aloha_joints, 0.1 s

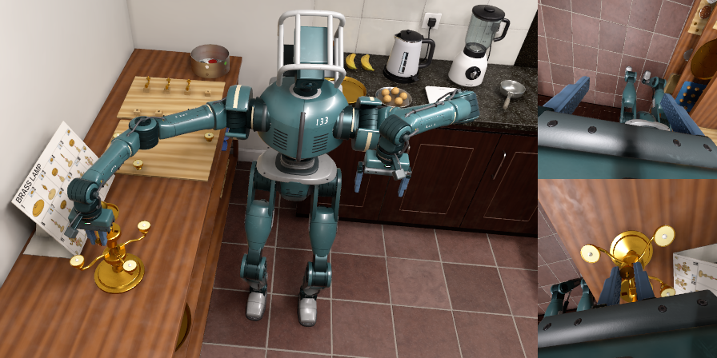R joints 98 57 -95 46 -88 96 -11, 515 -557 255, -3 0 -100, 0 -100 0, 21. L joints 147 47 -119 105 129 -97 50, 381 228 443, 0 0 -100, 0 -100 0, 110. Torso joints 424. Base. Camera 1412 -20 1407, -73 -4 -68, -10 99 4
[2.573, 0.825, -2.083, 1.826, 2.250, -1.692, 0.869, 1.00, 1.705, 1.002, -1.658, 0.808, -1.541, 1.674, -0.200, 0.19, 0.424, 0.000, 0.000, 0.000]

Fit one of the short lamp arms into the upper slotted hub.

[2.572, 0.825, -2.083, 1.826, 2.250, -1.692, 0.869, 1.00, 1.683, 1.004, -1.657, 0.813, -1.536, 1.652, -0.197, 0.00, 0.424, 0.000, 0.000, 0.000]
